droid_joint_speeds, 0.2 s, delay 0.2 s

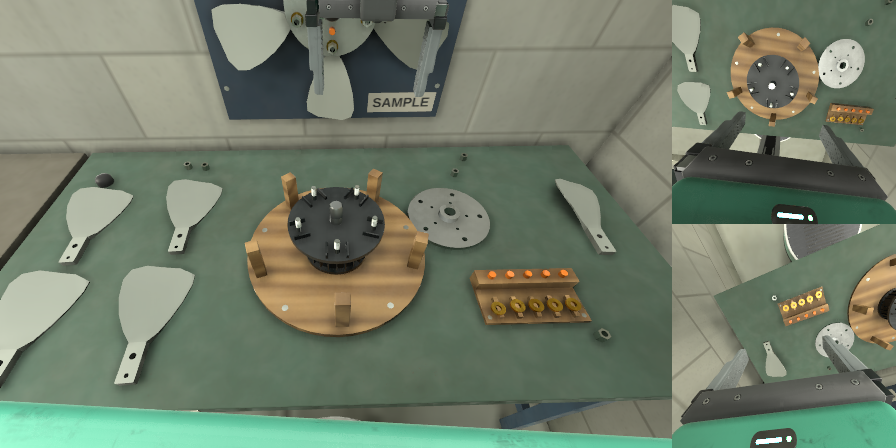R joints 4 115 21 115 -56 99 -142, 400 -431 344, 1 1 -100, 10 99 1, 110. L joints 122 15 -91 91 -59 97 -102, 501 -21 357, 0 0 -100, 0 -100 0, 110. Torso joints 607. Base. Head 3 50. Camera 131 1 532, 64 3 -77, 5 -100 0

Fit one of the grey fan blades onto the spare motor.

[0.38, -0.14, -0.46, -0.07, -0.13, -0.03, 0.62, 0.00, 0.00, 0.00, 0.00, 0.00, 0.00, 0.00, 0.00, 0.00, 0.002, 0.000, 0.000, 0.00, 0.00, 0.00]
